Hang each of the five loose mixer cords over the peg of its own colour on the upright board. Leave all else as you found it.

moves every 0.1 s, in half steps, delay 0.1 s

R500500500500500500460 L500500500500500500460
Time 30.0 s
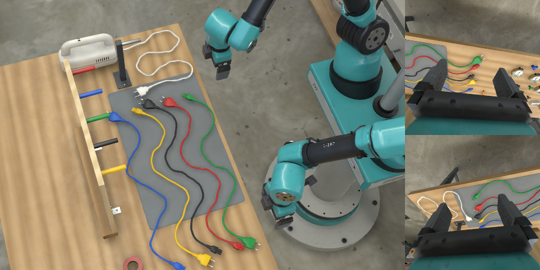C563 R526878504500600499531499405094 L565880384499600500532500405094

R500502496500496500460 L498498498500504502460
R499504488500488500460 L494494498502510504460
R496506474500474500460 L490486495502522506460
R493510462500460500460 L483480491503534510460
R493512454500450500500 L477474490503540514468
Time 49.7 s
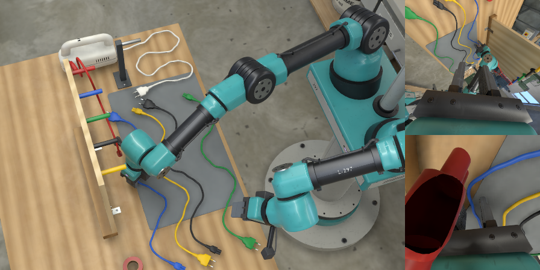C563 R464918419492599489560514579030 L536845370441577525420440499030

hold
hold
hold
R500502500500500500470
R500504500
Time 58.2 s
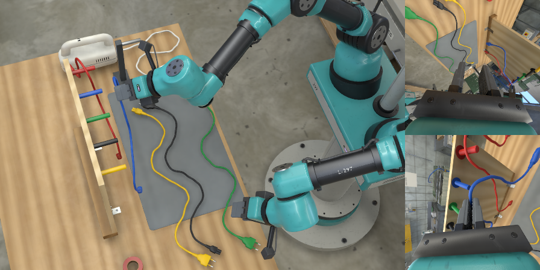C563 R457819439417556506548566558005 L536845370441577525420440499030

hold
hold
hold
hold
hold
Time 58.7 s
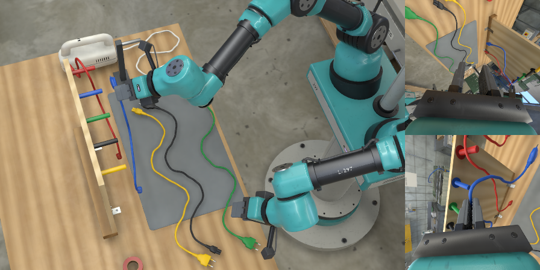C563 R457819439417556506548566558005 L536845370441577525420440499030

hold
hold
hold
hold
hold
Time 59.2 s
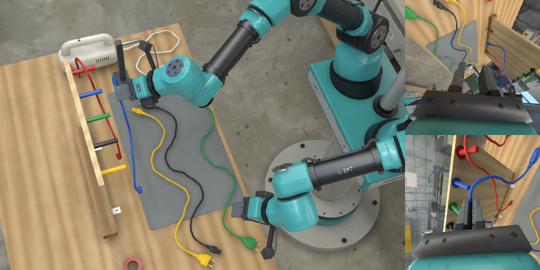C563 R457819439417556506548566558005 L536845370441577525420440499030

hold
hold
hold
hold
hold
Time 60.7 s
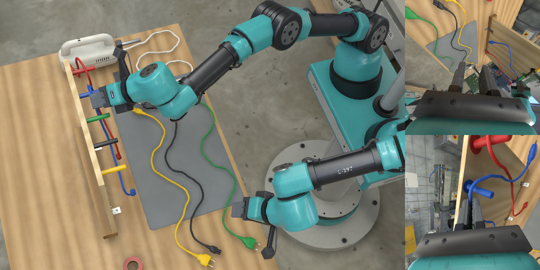C563 R441820432418557502549568554005 L536845370441577525420440499030

R492512497492502499500
hold
hold
hold
hold
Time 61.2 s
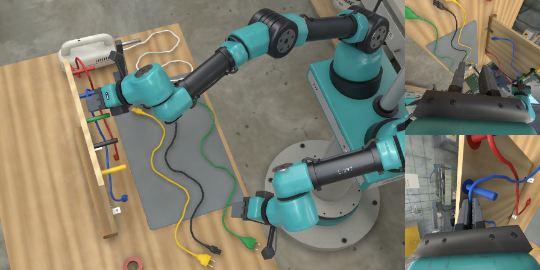C563 R439822431419558500551570550005 L536845370441577525420440499030

R500500500
hold
hold
hold
hold
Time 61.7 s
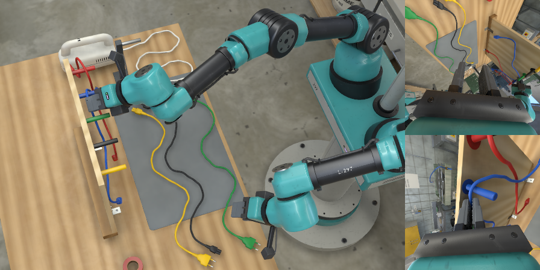C563 R439822431419558500551570550005 L536845370441577525420440499030

hold
hold
hold
hold
hold
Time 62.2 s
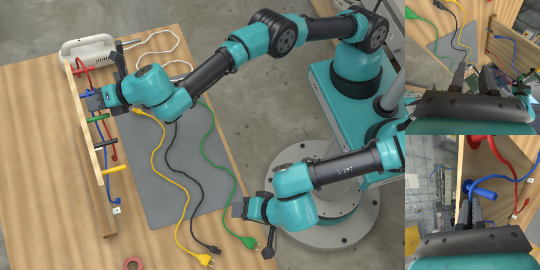C563 R439822431419558500551570550005 L536845370441577525420440499030

hold
hold
R500500500500500500519 L493510511502494496500
L484524525505488488500
L471544544509478479500
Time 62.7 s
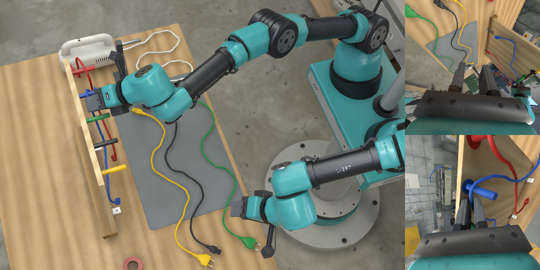C563 R439822431419558500551570550015 L535846372443578524419442496030

R502500502 L462558557512468473500
R512504505 L455566567512462469500
R527504508500498498500 L453568570512460469500
R545502515 L455568569510458469500
R564502521498500500506 L455568569508456469500
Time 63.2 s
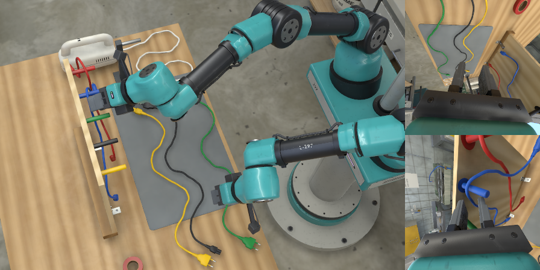C563 R443822433419559500551570551024 L524863388459589518413467464030

R576500530498498500500 L455566571506456471500
R577504538498496496500 L455566569504456474500
R572512555495494488500 L453568572502454474500
R561522570491490483500 L455570569500454474500
R544530585486486479500 L457570567498456476500
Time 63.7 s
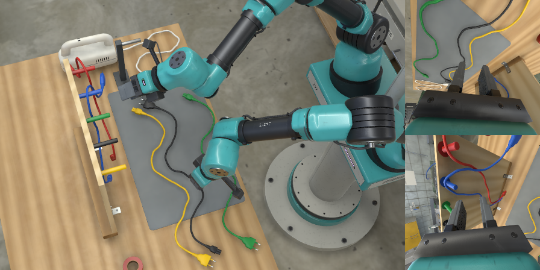C563 R462824444422562495552569550030 L511881407478597509430491429030

R537536596484484475500 L457574567496456476500
R531538596484482473500 L462574557497462480500
R531536596482480473500 L467576549497470484500
R529534590482482477500 L475574538497478488500
R528532584484484479500 L482570531497484492500
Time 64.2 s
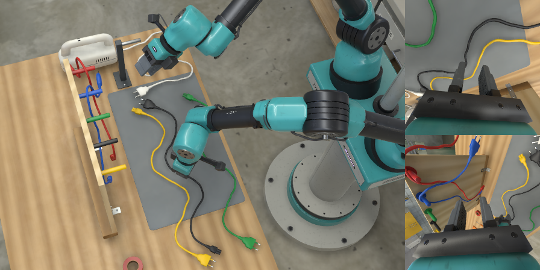C563 R472834469439575473559565549030 L501902423496600501457499410030

R528530580486484479500 L488558521498488494500
R526528578487486481500 L491540513500492496500
R526528578485486481500 L493528509500494498500
R528530582482484479500 L496516504
R528528582483482481500
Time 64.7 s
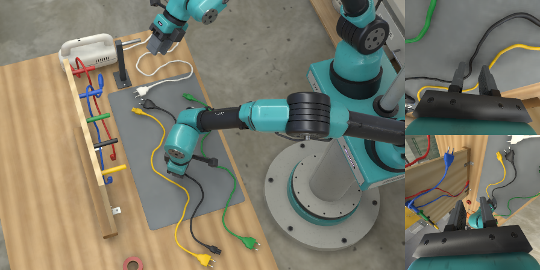C563 R479842491457578455563562548030 L498914428500600500466500406030

R521520563485486485500
R515514541491490491500 L500498500
R507506518496494494500
hold
hold
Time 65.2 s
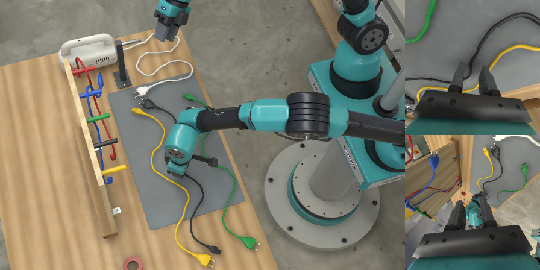C563 R483846503469576444564561547030 L498914428500600500465500406030

hold
hold
L498504504
L498508506500498500500
L498508506
L500508502
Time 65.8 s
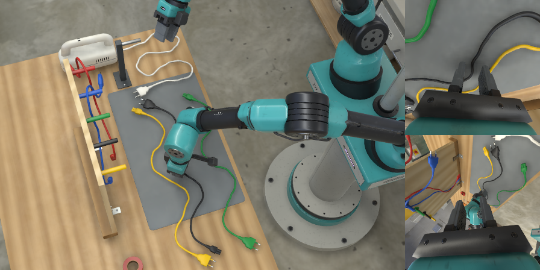C563 R483846503469577444564560548030 L498915428500600500466500406030

L500510502
L500512500
L500512500
L500510500
L500512500
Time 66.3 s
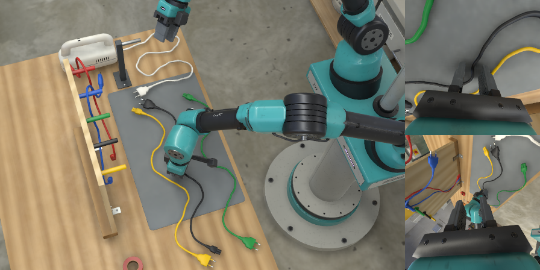C563 R483846503469577444564560548030 L498918429500600500466500406030

L500512500
L500512500
L500512500
L500500500
hold
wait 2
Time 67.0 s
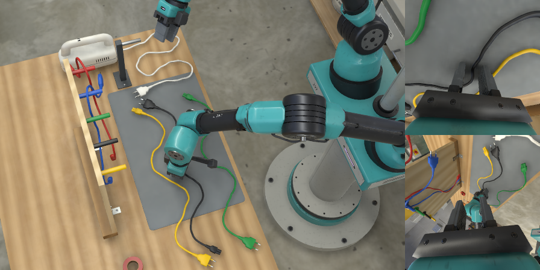C563 R483846503469577444564560548030 L498919429500600500466500406030

hold
hold
L500500500500500500470
hold
hold
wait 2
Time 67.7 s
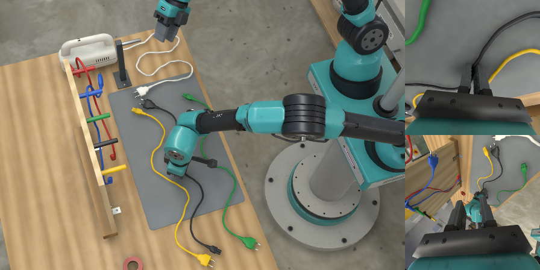C563 R483846503469577444564560548030 L498919429500600500466500406008

hold
hold
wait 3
L500484500
L498466500502502502500
L498442498509512507500
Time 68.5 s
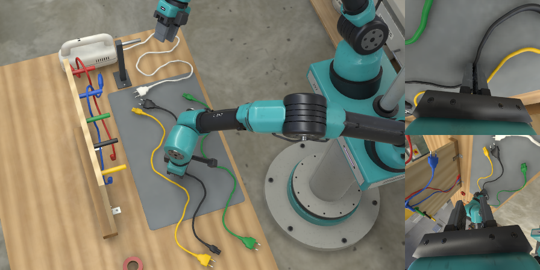C563 R483846503469577444564560548030 L498917429500600500466500406006

L496424496515522513500
L496414496517530517500
L494414496520532521500
L496416494520532523500
L494414494518532525500
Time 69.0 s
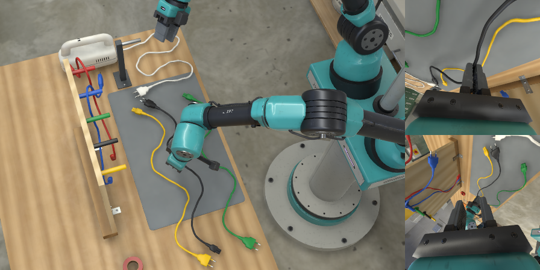C563 R483846503469577444564560548030 L497896428486598516444506417006

L494410494516532527500
L491404491512530529500
L489400487506526532500
L487398485502520532500
L485398481498514532500
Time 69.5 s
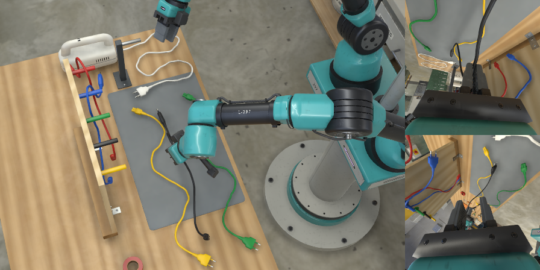C563 R483846503469577444564560548030 L494870425467589532423495436006

L480396477492510533500
L478398474488504533500
L476398472484500533500
L472400468484496533500
L465404464484492533500
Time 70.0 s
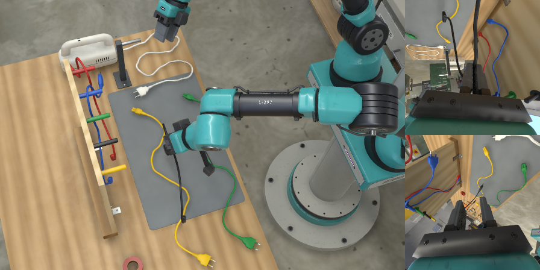C563 R483846503469577444564560548030 L488839418441577525427463442006

L457416459484490531500
L449426458484490529500
L443444458488490525500
L443458460491490521500
L451476465493492517500
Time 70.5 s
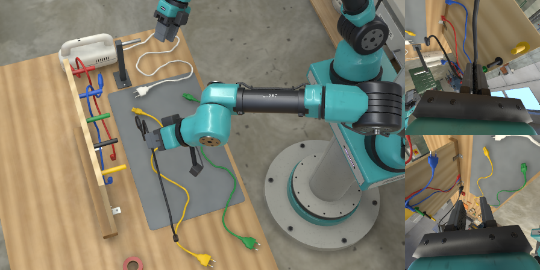C563 R483846503469577444564560548030 L476822408423563511443441443006

L464486475495494512500
L481496489
hold
hold
L500500500
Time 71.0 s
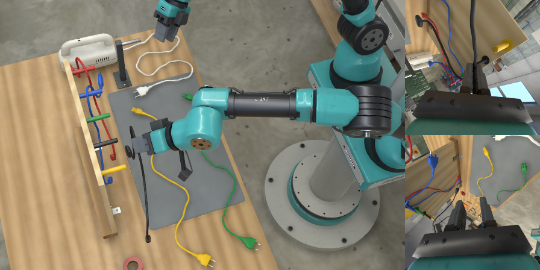C563 R483846503469577444564560548030 L469819403419558507449436443006

hold
hold
hold
hold
hold
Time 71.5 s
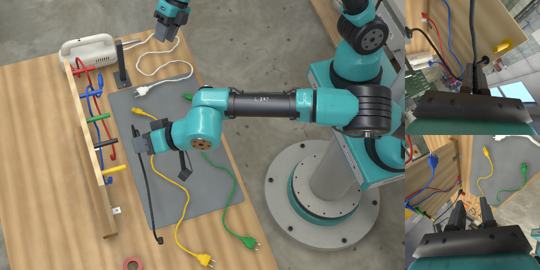C563 R483846503469577444564560548030 L469819403419558507449436443006

hold
hold
hold
hold
hold
